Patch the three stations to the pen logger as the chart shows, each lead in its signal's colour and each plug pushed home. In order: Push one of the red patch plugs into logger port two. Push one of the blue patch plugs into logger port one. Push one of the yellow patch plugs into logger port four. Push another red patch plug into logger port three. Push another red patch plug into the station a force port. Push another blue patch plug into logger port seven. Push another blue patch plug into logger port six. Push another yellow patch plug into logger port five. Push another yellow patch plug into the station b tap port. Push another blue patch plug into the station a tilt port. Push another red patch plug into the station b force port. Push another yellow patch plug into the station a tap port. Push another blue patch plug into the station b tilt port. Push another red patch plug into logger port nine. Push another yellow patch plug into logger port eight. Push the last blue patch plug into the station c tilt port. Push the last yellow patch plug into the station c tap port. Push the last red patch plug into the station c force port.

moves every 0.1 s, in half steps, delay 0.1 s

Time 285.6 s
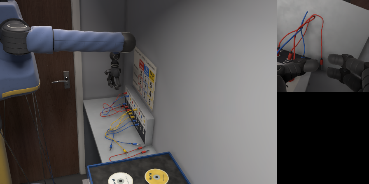C527 R466740737500600500445500584016t500480658i515519660m485518660e486617637

R496570497
R497584499
R497592495
R498592497e484556509
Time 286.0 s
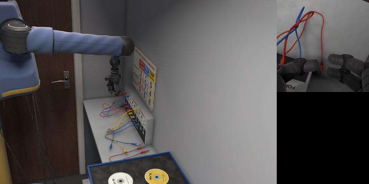C527 R466755736500600499445500584016t500480658i515519660m485518660e483628639

R498592497
R498590497
R498576497
R497558499
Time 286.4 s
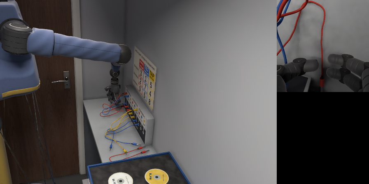C527 R466777736500600499445501584016t500480658i515519660m485518660e479639641

R497540499
R496526497
R498512501
hold
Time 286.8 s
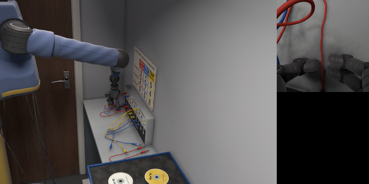C527 R466784736500600499445500584016t500480658i515518660m485518660e478644642

Rt500500501
Rt500504501i500497501m500497501
Rt500505501i500496501m500496501
Rt500505500i500495500m500495500
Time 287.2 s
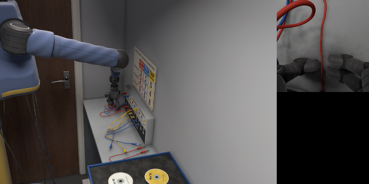C527 R466784736500600500445500584011t500483659i515516660m485516660e478644642

Rt500504500i500495500m500495500
Rt500504500i500495500m500495500
Ri500496500m500495500
Rt500504500i500495500m500495500
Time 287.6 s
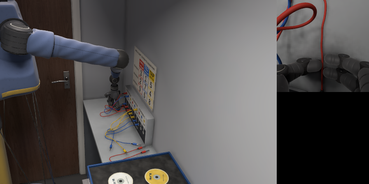C527 R466784736500600500445500584001t500487659i515511660m485510660e478644642

Rt500504500i500495500m500495500
Rt500504500m500495500
Rt500505500i500495500m500495500
Rt500501499i500499499m500499499
